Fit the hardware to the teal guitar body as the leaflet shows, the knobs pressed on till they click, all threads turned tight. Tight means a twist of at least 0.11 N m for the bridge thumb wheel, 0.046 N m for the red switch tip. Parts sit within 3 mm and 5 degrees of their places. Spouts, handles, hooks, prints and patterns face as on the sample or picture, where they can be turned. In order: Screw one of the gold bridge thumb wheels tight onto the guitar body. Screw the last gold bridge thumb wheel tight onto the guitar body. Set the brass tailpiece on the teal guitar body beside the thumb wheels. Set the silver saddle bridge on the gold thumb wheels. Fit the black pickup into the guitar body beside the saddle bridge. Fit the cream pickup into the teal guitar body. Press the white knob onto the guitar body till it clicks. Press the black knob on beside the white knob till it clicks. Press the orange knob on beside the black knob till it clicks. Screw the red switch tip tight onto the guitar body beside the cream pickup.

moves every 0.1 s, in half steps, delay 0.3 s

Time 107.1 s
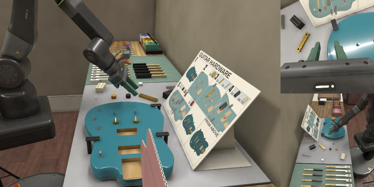C526 R498600463566574513498519402037e417472457

R507496521501504496500e506502516
R505498518499504496500
R508496523500506494500
R519498546496516491500
R530500574493526488500
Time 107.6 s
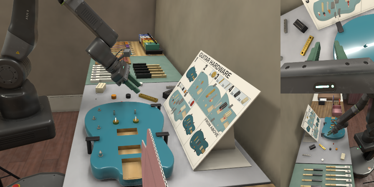C526 R500599468570571509494518402037e418472458

R531508583491532494500
R528514580492534498500
R521522568493534504500
R517532559494532509500
R513540545494532513500
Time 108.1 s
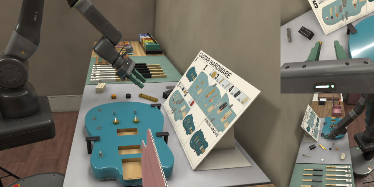C526 R506600483575566492477515404037e424476469

R506548533495530517500
R501548521496520515500
R500544508497512512500
R499526502
hold
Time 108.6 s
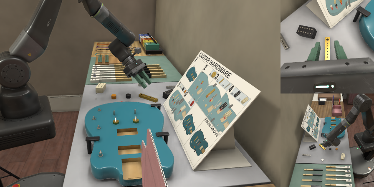C526 R511609498562571466448504415037e436488484

R498498499
hold
R499500498499500502500
hold
R503508497
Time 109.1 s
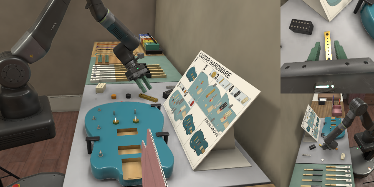C526 R511615499556574462443500418037e440492487

R508526492
R511538491
R505538495
R501526498501500498463
R498512499
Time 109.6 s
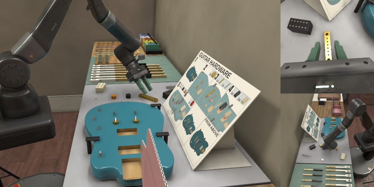C526 R512618498555574462443499417037e442494488

hold
hold
hold
hold
hold
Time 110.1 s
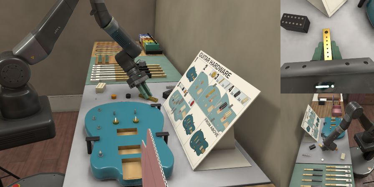C526 R512624498556574462443500418018e446498490

hold
hold
R499498498
hold
R499498498
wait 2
R501468498503494497500
R499436498505488495500
R496422493505478495500
R494426484505470497500
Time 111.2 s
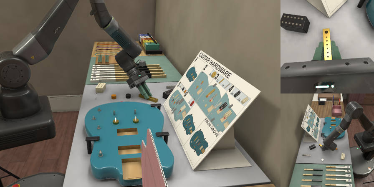C526 R513624497556574462444500417018e446498490

R487432465503466497500
R479440449501464498500
R471456432498466499500
R466472418495468503500
R462486411495468503500
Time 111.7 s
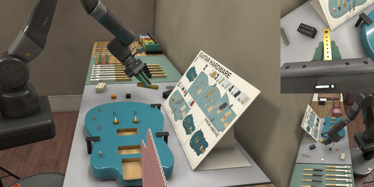C526 R511605492566573481466505406018e433483477

R460494409495470503500
R459498406495474503500
R461500407496476501500
R462502409496478499500
R462506411497482497500
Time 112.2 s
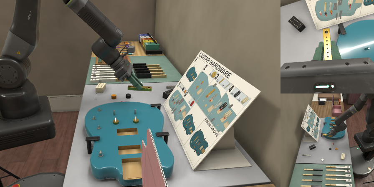C526 R501600469567574498496501400018e420473458

R464508418499486498500
R468512427500488500500
R477518446
R485522465499500504500
R492514483
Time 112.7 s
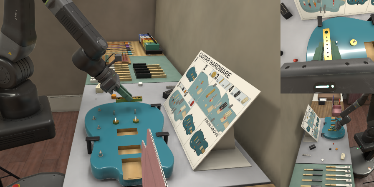C526 R491601445568573509514499401018e416471443

hold
hold
hold
hold
hold
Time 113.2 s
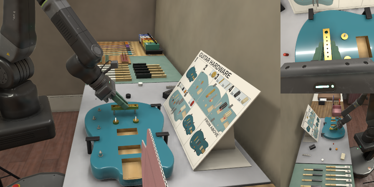C526 R489605439566574510515499401018e418472438

hold
R499500502
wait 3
R498504501
R498508499
R498510499
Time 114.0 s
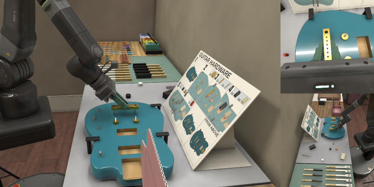C526 R489605439566574510515499401018e418472438

R498510501
R498506501
hold
hold
hold
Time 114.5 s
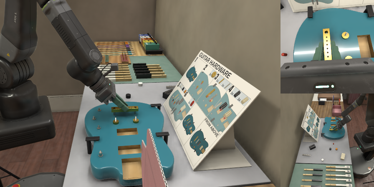C526 R489607439566574510515499401018e421473436

hold
R498512501
R498522501
R500520500
R500510500502500499512
R498504499
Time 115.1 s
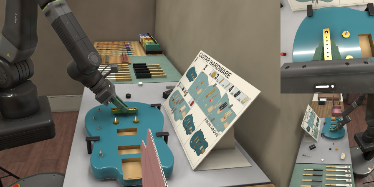C526 R488609439566574510515499401018e423474435

hold
hold
hold
hold
R499498502
